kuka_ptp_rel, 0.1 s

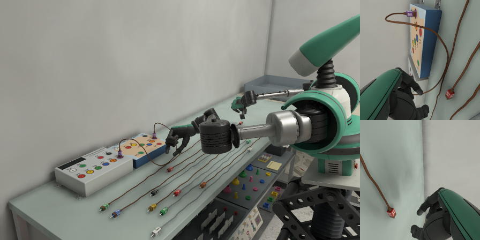R joints 77 66 -78 112 18 -89 31, 552 -407 880, -1 -78 -63, 100 0 0, 12, tips 15 28 124, 15 66 126, 7 44 74, -10 40 66, -21 39 59. L joints 92 45 -94 109 24 -104 44, 557 271 881, -1 78 -63, -100 -2 0, 11, tips 15 -28 124, 15 -66 125, 6 -43 74, -10 -40 66, -21 -39 60. Torso joints 191. Base. Camera -100 1155 1419, 54 -77 -34, -82 -58 2

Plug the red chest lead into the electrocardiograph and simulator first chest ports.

R: PTP_REL {A1 -0.83, A2 -0.66, A3 -0.95, A4 -0.82, A5 -1.91, A6 0.08, A7 0.90}
R: GRIP(12.1)
L: PTP_REL {A1 -0.68, A2 -0.84, A3 -1.05, A4 -0.95, A5 -1.05, A6 0.16, A7 0.54}
L: GRIP(11.6)
